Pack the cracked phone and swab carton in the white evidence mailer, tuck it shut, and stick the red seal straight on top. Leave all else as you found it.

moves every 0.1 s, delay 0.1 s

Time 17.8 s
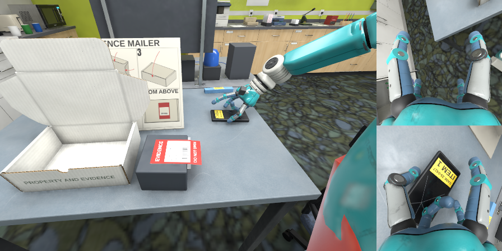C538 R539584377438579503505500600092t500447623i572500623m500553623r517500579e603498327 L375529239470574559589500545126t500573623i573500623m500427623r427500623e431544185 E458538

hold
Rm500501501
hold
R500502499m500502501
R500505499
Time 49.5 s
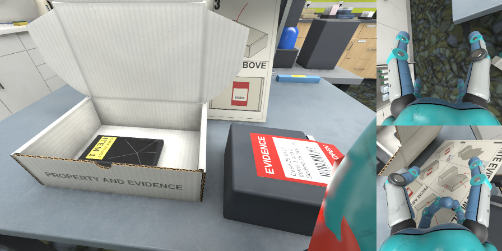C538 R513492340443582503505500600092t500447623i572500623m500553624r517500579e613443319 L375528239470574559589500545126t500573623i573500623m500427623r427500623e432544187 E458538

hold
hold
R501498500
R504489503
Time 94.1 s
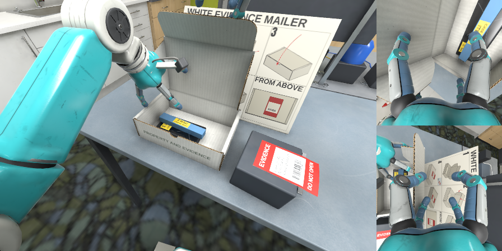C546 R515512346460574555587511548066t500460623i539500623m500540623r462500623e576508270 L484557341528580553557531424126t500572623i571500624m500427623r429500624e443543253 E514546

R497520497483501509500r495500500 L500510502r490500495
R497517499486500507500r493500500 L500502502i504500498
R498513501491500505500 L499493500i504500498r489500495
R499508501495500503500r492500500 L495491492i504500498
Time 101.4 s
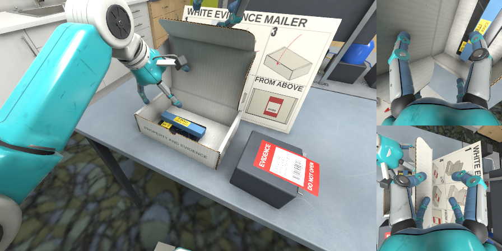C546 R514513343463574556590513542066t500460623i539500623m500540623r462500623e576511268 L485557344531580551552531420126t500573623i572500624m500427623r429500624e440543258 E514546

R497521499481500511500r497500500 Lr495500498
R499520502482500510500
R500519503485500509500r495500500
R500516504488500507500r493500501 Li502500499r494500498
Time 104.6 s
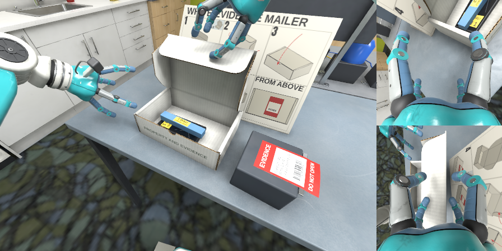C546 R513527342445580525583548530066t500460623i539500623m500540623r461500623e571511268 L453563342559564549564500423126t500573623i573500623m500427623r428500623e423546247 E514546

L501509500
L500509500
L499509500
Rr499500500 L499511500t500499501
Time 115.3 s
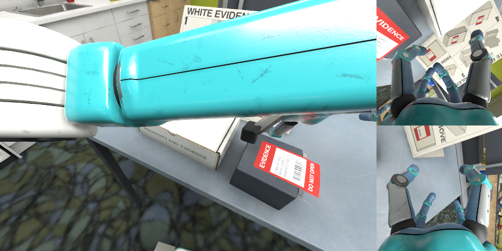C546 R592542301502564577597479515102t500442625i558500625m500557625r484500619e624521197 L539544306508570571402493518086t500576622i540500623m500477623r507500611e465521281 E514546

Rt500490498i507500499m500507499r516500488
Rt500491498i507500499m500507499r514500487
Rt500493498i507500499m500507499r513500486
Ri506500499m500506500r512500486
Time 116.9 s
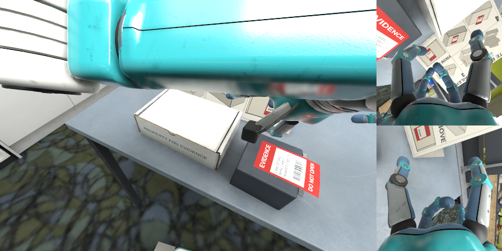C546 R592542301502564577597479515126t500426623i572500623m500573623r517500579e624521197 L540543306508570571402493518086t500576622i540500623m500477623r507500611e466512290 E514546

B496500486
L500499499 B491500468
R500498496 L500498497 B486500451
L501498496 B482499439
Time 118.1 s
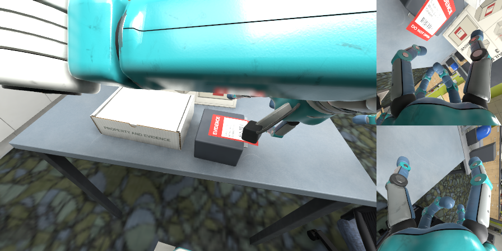C546 R593542301502564577597479515126t500426623i572500623m500573623r517500579e624521197 L540543306509570571402493519086t500576622i540500623m500477623r507500611e466512290 E514546

R498498499
hold
hold
hold
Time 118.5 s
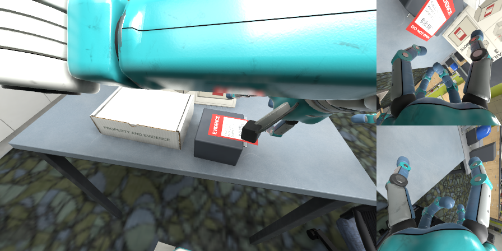C546 R592542301502564577597479515126t500426623i572500623m500573623r517500579e624521197 L539543306508570571402493518086t500576622i540500623m500477623r507500611e466512290 E514546

hold
hold
L498507494 B500500500
L496517489500501500500
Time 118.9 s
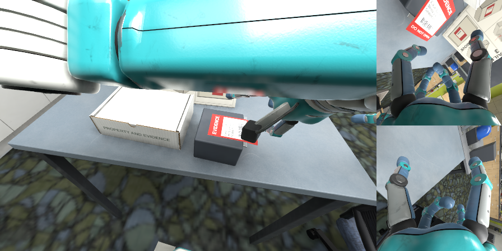C546 R592542301502564577597479515126t500426623i572500623m500573623r517500579e624521197 L539544306508570571402493518086t500576622i540500623m500477623r507500611e466512290 E514546

L494525485
L494529484500501500500
L496526490
L499520496
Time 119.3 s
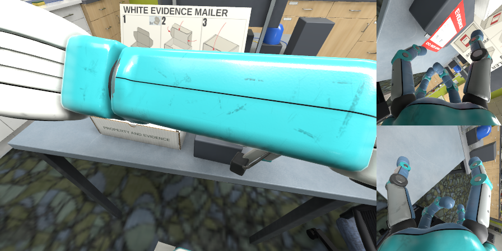C546 R592542301502564577597479515126t500426623i572500623m500573623r517500579e624521197 L537555300509570570402493520086t500576622i540500623m500477623r507500611e464517286 E514546

L500510500
hold
hold
hold
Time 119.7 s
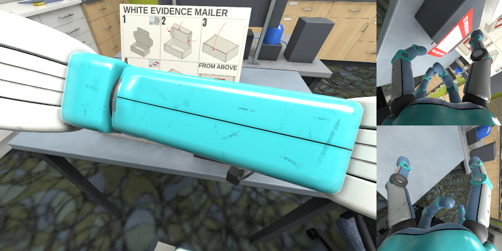C546 R592542301502564577597479515126t500426623i572500623m500573623r517500579e624521197 L537559300509570570402493520086t500576622i540500623m500477623r507500611e463519284 E514546

hold
hold
hold
L499498500
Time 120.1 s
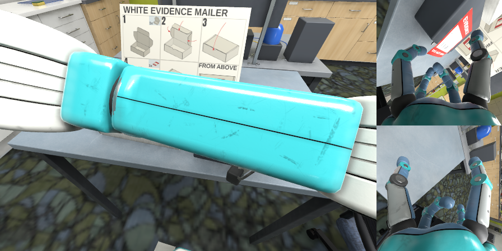C546 R592542301502564577597479515126t500426623i572500623m500573623r517500579e624521197 L537559300509570570402493520086t500576622i540500623m500477623r507500611e463519284 E514546

hold
hold
hold
L501504504
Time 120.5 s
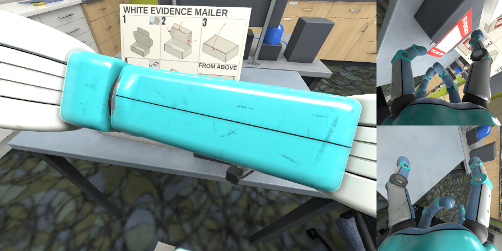C546 R592542301502564577597479515126t500426623i572500623m500573623r517500579e624521197 L537559300509570570402493520086t500576622i540500623m500477623r507500611e463519285 E514546

L502508508
L501510510500501500500
L501511511
L501510511
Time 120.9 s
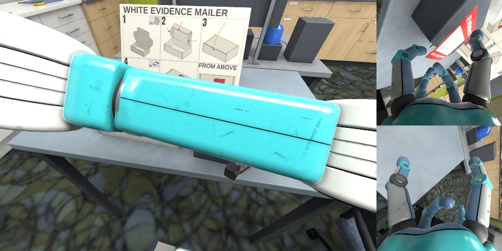C546 R592542301502564577597479515126t500426623i572500623m500573623r517500579e624521197 L538563304510570570402493521086t500576622i540500623m500477623r507500611e463519285 E514546

L501508509
L501504505
hold
hold
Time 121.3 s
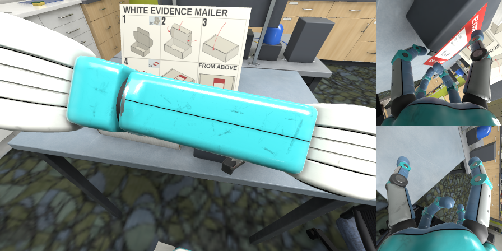C546 R592542301502564577597479515126t500426623i572500623m500573623r517500579e624521197 L538566307510570570402493521086t500576622i540500623m500477623r507500611e462519285 E514546

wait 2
Li490500500
Li491500503
Li491500503
Li491500502
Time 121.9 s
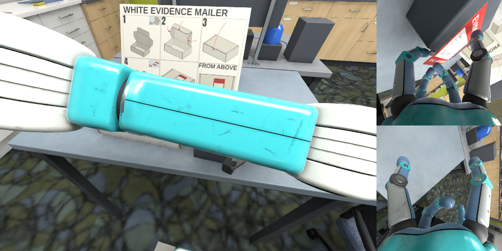C546 R592542301502564577597479515126t500426623i572500623m500573623r517500579e624521197 L538566307510570570402493521086t500576622i533500625m500477623r507500611e462519285 E514546

Li489500501
Li488500499
Li487500498
Li486500497
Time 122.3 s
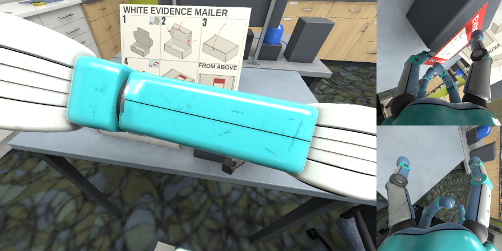C546 R592542301502564577597479515126t500426623i572500623m500573623r517500579e624521197 L538566307510570570402493521086t500576622i522500626m500477623r507500611e462519285 E514546

Li486500496
Li488500496
Li485500494
Li485500494
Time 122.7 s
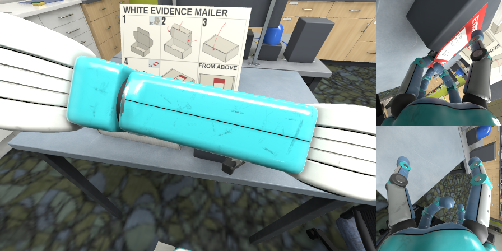C546 R592542301502564577597479515126t500426623i572500623m500573623r517500579e624521197 L538566307510570570402493521086t500576622i512500624m500477623r506500611e462519285 E514546

L500498500i485500493r501500500
L499493501r502500499
L498487502r503500499
L496482502r504500498
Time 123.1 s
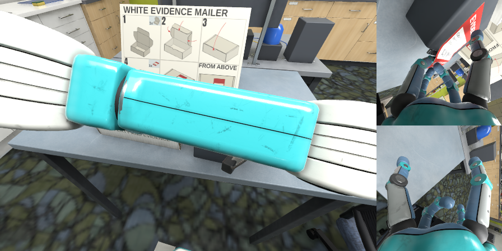C546 R592542301502564577597479515126t500426623i572500623m500573623r517500579e624521197 L538565307510571570402493521086t500576622i511500625m500477623r506500611e462519285 E514546

L494479502501500499500
L492477503
L489475503501501499500
L483475505502503498500
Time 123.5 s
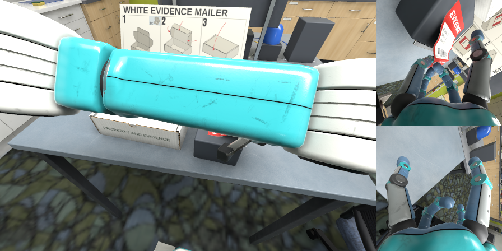C546 R592542301502564577597479515126t500426623i572500623m500573623r517500579e624521197 L535558308510570570402494521086t500576622i511500625m500477623r507500611e459518288 E514546

R498499500 L479475506503506497500e473492519
R490499503 L477473507504509496500e466489522
R480500508500499500500 L475473508503512495500
R466501515500497500500 L470475512499517499500
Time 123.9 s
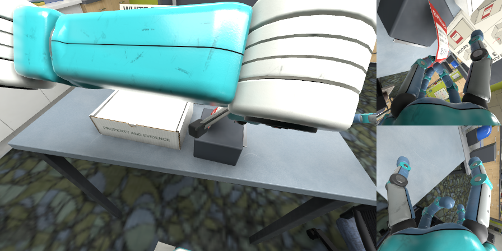C546 R591542301502564577597479515126t500426623i572500623m500573623r517500579e623522198 L527547310519567572404497529086t500576622i511500625m500477623r506500611e448514296 E514546

R453501520500497500500 L466479517494521503500
R446501523500497500500e470520541 L464482521490524507500
R443502524500496500500e467516543 L461483522488527509500
R441502524500496500500e463513542 L459485523489530508500
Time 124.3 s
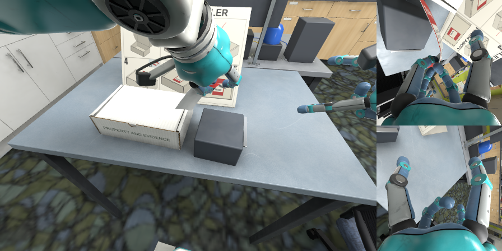C546 R569543311498564577596479520126t500426623i572500623m500573623r517500579e613530212 L511537318538575554420497560086t500576622i511500625m500477623r506500611e424504305 E514546

R441502523500496500500e461510539 L459488524491531505500
R441502523500496500500e460507537 L458493525495531500500
R443502523500496500500e460503535 L460498524498531495500e449463485
R451502519500497500500e465501528 L466501520500527493500e463472486
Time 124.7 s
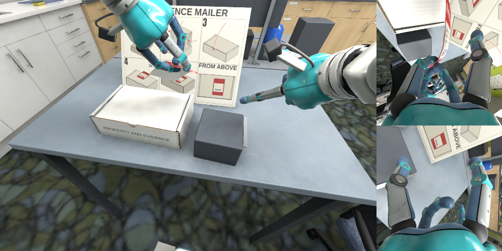C546 R544545321494564576594479525126t500426623i572500623m500573623r517500579e596535229 L494535328553581525455502589086t500576622i511500625m500477623r506500611e397485305 E514546

R459503515500498500500e470499521 L472500518502522493500
R463504513500498500500e472498518 L475502515502520493500
R463506513e471497516 L475503516502521493500e487515488
R462510513e470497514 L474503516502522493500e493529488
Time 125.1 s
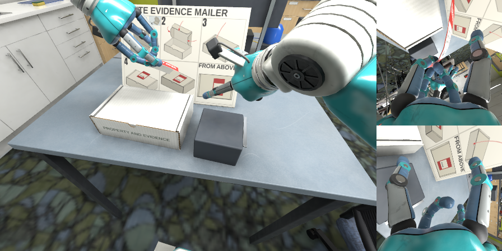C546 R526547329492564576594479528126t500426623i572500623m500573623r517500579e582535240 L482536336567574507487503599086t500576622i511500625m500477623r506500611e384477300 E514546

R464511511 L475503514502520493500e498528491
R472508508 L481502511502516494500
R483505504 L488500507501512496500
R492501501 L495499502501506498500
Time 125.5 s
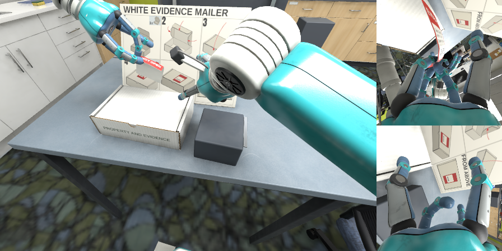C546 R512552333492564576594479528126t500426623i572500623m500573623r517500579e570533245 L473537341573568490513501599086t500576622i511500625m500477623r506500611e383487296 E514546

R498499500500499500500
hold
hold
hold
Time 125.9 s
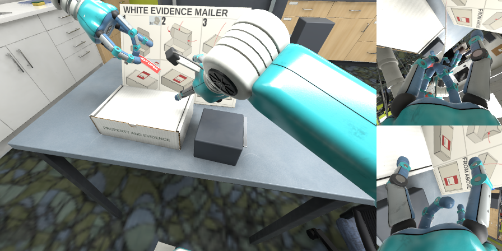C546 R511552333491564576593479529126t500426623i572500623m500573623r517500579e568533246 L472537342573567488516500599086t500576622i511500625m500477623r506500611e384488296 E514546

R499500500 L499507498499501500500
R498500501 L499516497498502500500
R497501502 L499522495498502501500
R497501503 L498523493498502501500
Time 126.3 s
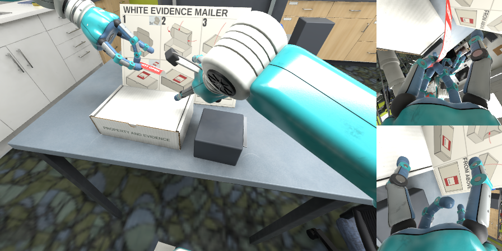C546 R511552334491565576593479529126t500426623i572500623m500573623r517500579e568533246 L472542341573567485518502598086t500576622i511500625m500477623r506500611e385490296 E514546

R496502504 L497521489498502501500
R495502505 L496517487498501501500
R494503506 L496515485498500501500e496504495
R495504506 L496514485497500501500e496503495
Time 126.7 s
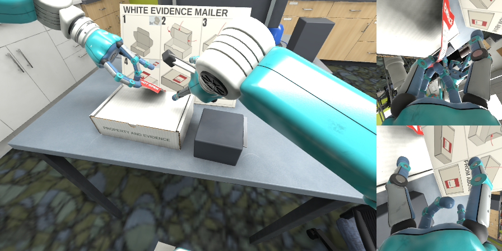C546 R509554336491565576593479529126t500426623i572500623m500573623r517500579e566532247 L470551336572567482520505598086t500576622i511500625m500477623r506500611e385495294 E514546

R495503506 L497511487e497503496
R495502505 L497510489498500500500
R496502504 L497509490497500501500
R497502503 L497509490496500501500
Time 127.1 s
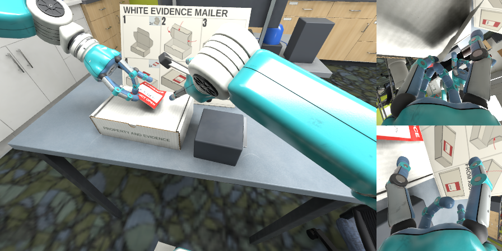C546 R507556339491564576593479529126t500426623i572500623m500573623r517500579e563531249 L469557331571567479520509598086t500576622i511500625m500477623r506500611e384497292 E514546

R497500502 L498509490497500501500
R498500501 L498508491498500501500
hold
R500499500 L499500498499500500500
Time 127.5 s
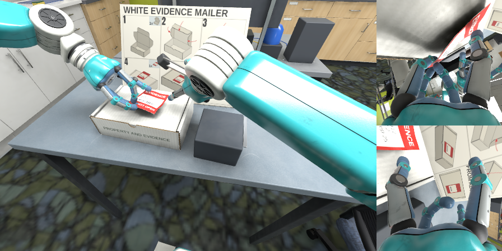C546 R506557340491564576593479529126t500426623i572500623m500573623r517500579e562530249 L468561327570567476520514597086t500576622i511500625m500477623r506500611e384499291 E514546

hold
hold
hold
R500498499e506497506
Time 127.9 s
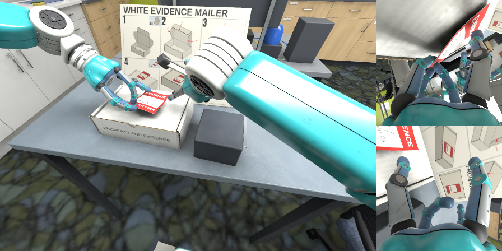C546 R506557340491564576593479529126t500426623i572500623m500573623r517500579e562530249 L468561327570567476520514597086t500576622i511500625m500477623r506500611e384499291 E514546

Re511493511
R499499500e510491512
R494499505e500490511 L500498500499500500500
R489499511e489490511 L500499499497500501500
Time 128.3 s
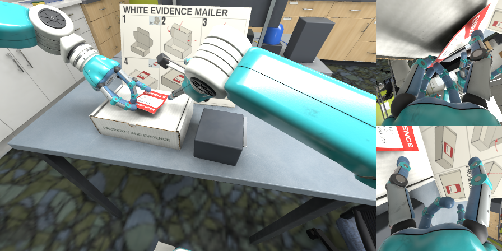C546 R505557341491564576593479529126t500426623i572500623m500573623r517500579e565527253 L468560327570567476520514597086t500576622i511500625m500477623r506500611e383499291 E514546

R483500516e480488512 L500499500495500501500
R482502518e476486513 L500499500494500501500
R487507513e483487511 L500499500493500502500
R494512506e493491508 L500500500492500503500
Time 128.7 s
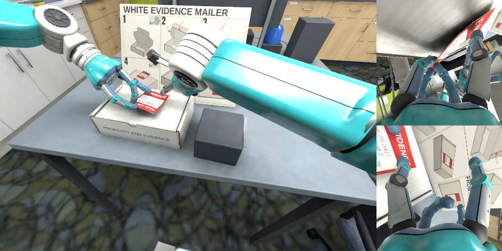C546 R499558348491565576593479529126t500426623i572500623m500573623r517500579e558522258 L468560327569566471519522596086t500576622i511500625m500477623r506500611e385499292 E514546

R499512501e498496503 L501499500492500502500
R501511500e498500500 L501499500493500502500
R501511500e499500500 L500500500495500502500
R503513500t500497499e499499501 L500500500496500501500
